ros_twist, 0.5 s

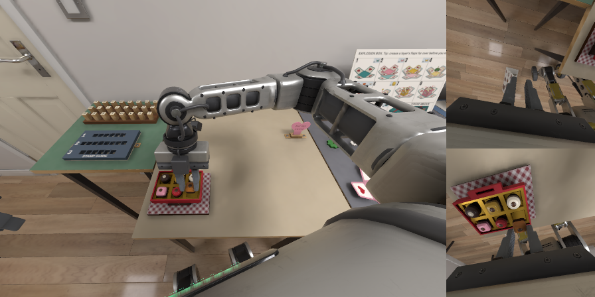R 308 -3 905, -29 10 -95, -33 -94 0, 26. L 321 339 956, 0 0 -100, -33 -94 0, 18. Base. Head -20 50. Camera 112 -26 1266, 60 -22 -77, -34 -94 0

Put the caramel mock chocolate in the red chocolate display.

right_twist: {linear: {x: -0.001, y: 0.002, z: -0.033}, angular: {x: 0.00, y: 0.00, z: 0.00}}
right_gripper: {position: 0.023}
left_twist: {linear: {x: 0.000, y: 0.000, z: 0.000}, angular: {x: 0.00, y: 0.00, z: 0.00}}
left_gripper: {position: 0.018}
cmd_vel: {linear: {x: 0.000, y: 0.000}, angular: {z: 0.000}}
head: {pan: 0.00, tilt: 0.00}
